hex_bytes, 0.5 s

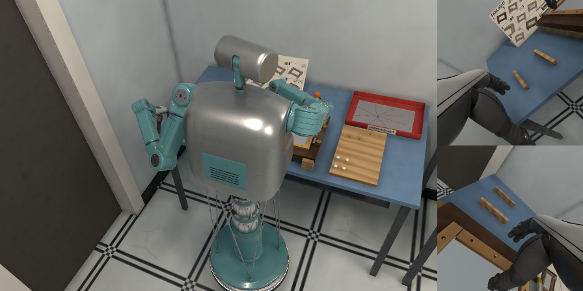R 90 1259 1448, 1 100 2, -86 0 51, 83, tips 15 0 124, 23 97 125, 6 98 125. L -392 1205 1344, 0 100 0, -41 0 -91, 96, tips 15 12 123, 21 -106 124, 4 -106 125. Base. Camera 1401, -7 72 69, 100 9 0

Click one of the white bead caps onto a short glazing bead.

7E72297EE82280DC5F9B68018EA80080270C7FE7FF710800800800800800800800000800800800800800800800800800800800800
